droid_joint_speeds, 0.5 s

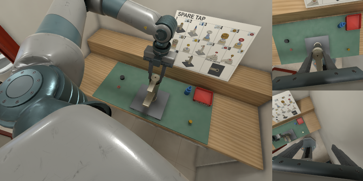R joints 164 18 -129 76 -33 109 -128, 463 -182 776, 4 -13 -99, -22 -97 12, 128. L joints 98 55 -107 128 -93 79 -87, 472 270 222, 0 0 -100, 35 -94 0, 45. Torso joints 854. Base. Head 44 56. Camera 107 51 718, 40 39 -83, 70 -72 0

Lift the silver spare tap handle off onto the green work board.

[-0.01, 0.00, 0.00, -0.01, 0.00, 0.01, -0.01, 0.00, 0.10, -0.26, 0.12, -0.13, 0.20, 0.08, 0.11, 0.71, -0.002, 0.000, 0.000, 0.000, 0.00, 0.00]
